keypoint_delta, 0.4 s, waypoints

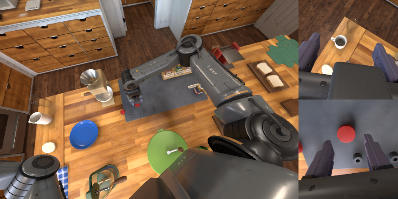R -92 697 253, 0 100 0, 91 0 41, 54. L -698 266 51, -45 70 55, 77 0 64, 94. Base. Head -39 69. Camera 1689, 0 93 36, 100 0 0

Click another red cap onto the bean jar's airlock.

R497508497499501500499501500 L500500500501500500501500500 B500500500
